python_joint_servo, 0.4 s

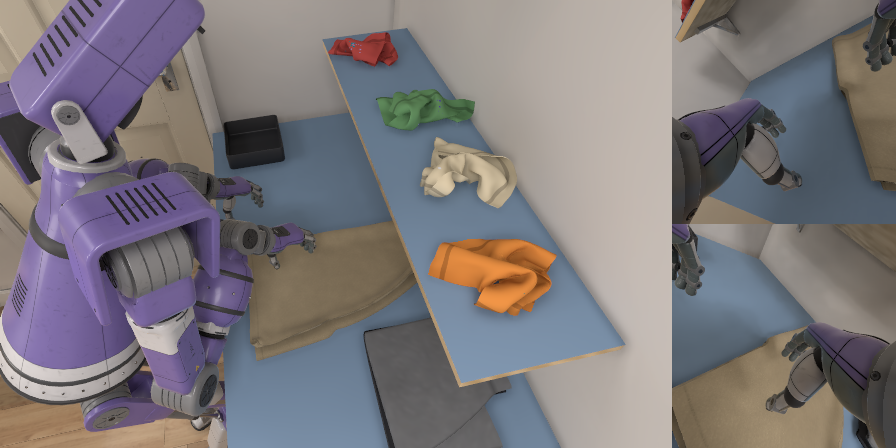R joints 8 9 -31 135 -22 -81 28, 349 -68 833, 9 0 -100, 100 0 9, 70, tips 15 4 125, 21 89 125, 4 89 125, -13 90 122. L joints 19 38 -40 139 -8 -82 54, 348 127 833, 9 0 -100, -100 0 -9, 70, tips 15 -4 124, 21 -89 125, 4 -89 125, -13 -90 122. Torso joints 452. Base. Camera 27 -640 1700, 41 50 -76, 75 -66 -3
right.servo_j([0.139, 0.150, -0.539, 2.361, -0.379, -1.406, 0.485])
right.gripper.move(0.070)
right.move_thumb(0.015, 0.004, 0.125)
right.move_index(0.021, 0.089, 0.125)
right.move_middle(0.004, 0.089, 0.125)
right.move_ring(-0.013, 0.090, 0.122)
left.servo_j([0.328, 0.665, -0.696, 2.426, -0.148, -1.433, 0.936])
left.gripper.move(0.070)
left.move_thumb(0.015, -0.004, 0.124)
left.move_index(0.021, -0.089, 0.125)
left.move_middle(0.004, -0.089, 0.125)
left.move_ring(-0.013, -0.090, 0.122)
torso.move(0.452)
base.move(0.000, 0.000, 0.000)

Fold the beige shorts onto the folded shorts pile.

right.servo_j([0.138, 0.149, -0.540, 2.360, -0.380, -1.405, 0.485])
right.move_thumb(0.015, 0.005, 0.124)
right.move_middle(0.004, 0.088, 0.125)
left.servo_j([0.326, 0.666, -0.696, 2.427, -0.148, -1.432, 0.937])
left.move_ring(-0.013, -0.090, 0.121)
base.move(-0.019, 0.008, -0.099)
